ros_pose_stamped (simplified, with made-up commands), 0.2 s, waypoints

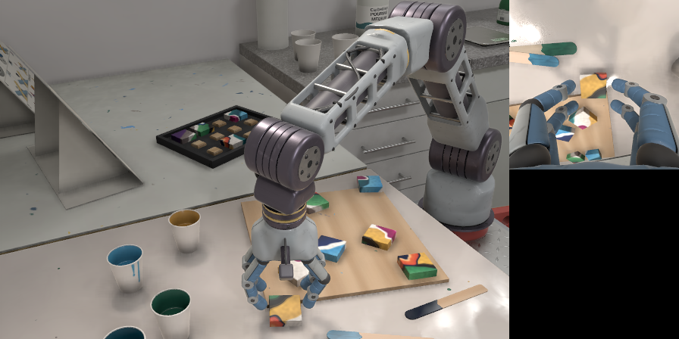R 886 279 951, -3 -12 -99, 94 -34 1, 52, tips 18 -34 146, 18 34 146, -18 34 147, -18 -34 147. Camera 1116 843 1484, -29 -84 -47, -94 34 -5
pose: {position: {x: 0.8861, y: 0.2794, z: 0.9515}, orientation: {x: 0.818, y: 0.572, z: -0.046, w: 0.040}}
gripper: {position: 0.0523}
thumb: {thumb_x: 0.0184, thumb_y: -0.0343, thumb_z: 0.1461}
index: {index_x: 0.0184, index_y: 0.0340, index_z: 0.1465}
middle: {middle_x: -0.0184, middle_y: 0.0341, middle_z: 0.1467}
ring: {ring_x: -0.0184, ring_y: -0.0338, ring_z: 0.1467}

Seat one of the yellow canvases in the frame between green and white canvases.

pose: {position: {x: 0.8851, y: 0.2770, z: 0.9234}, orientation: {x: 0.817, y: 0.571, z: -0.052, w: 0.061}}
gripper: {position: 0.0572}
thumb: {thumb_x: 0.0184, thumb_y: -0.0363, thumb_z: 0.1461}
index: {index_x: 0.0184, index_y: 0.0370, index_z: 0.1465}
middle: {middle_x: -0.0184, middle_y: 0.0371, middle_z: 0.1467}
ring: {ring_x: -0.0184, ring_y: -0.0369, ring_z: 0.1467}
